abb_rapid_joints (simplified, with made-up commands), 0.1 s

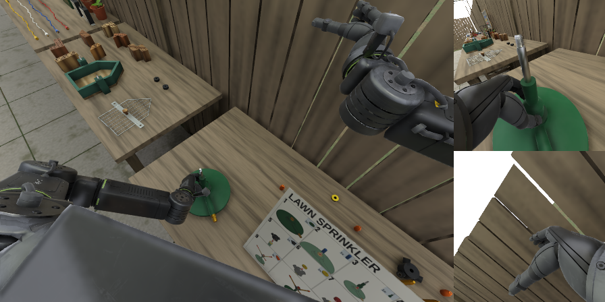R joints 80 39 -77 126 -2 -76 169, 568 -32 600, 68 73 1, 73 -68 5, 81, tips 13 -10 103, 18 89 104, 3 90 105, -11 90 102, -24 88 86. L joints 24 52 -88 107 158 65 -26, 390 214 65, 37 -36 -86, -70 -72 0, 33, tips 12 -16 105, 20 -62 106, 5 -62 106, -8 -34 55, -18 -33 50. Torso joints 912. Base. Camera 121 24 770, 52 18 -83, 33 -94 0
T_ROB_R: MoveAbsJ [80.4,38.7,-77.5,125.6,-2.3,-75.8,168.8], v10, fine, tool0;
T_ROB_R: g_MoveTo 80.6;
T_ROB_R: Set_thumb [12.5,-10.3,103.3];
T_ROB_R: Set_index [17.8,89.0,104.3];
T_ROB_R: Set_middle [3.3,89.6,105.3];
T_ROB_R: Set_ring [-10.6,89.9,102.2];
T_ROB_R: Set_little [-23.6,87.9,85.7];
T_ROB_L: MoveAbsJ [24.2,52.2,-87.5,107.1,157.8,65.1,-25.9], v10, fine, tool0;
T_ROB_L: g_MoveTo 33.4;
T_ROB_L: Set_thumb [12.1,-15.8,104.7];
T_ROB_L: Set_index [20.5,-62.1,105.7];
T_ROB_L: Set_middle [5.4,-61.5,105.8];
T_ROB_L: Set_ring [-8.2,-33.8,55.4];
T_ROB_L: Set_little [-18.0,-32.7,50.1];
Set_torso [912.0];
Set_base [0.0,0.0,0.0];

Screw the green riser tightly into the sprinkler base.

T_ROB_R: MoveAbsJ [80.5,38.7,-77.5,125.7,-2.2,-75.8,168.8], v10, fine, tool0;
T_ROB_L: MoveAbsJ [24.2,52.1,-87.5,107.1,157.7,65.2,-25.9], v10, fine, tool0;
T_ROB_L: g_MoveTo 16.8;
T_ROB_L: Set_thumb [14.1,-29.8,101.7];
T_ROB_L: Set_index [19.5,-53.1,103.7];
T_ROB_L: Set_middle [5.4,-54.5,102.8];
T_ROB_L: Set_ring [-8.2,-33.8,52.5];
T_ROB_L: Set_little [-17.0,-32.7,48.1];
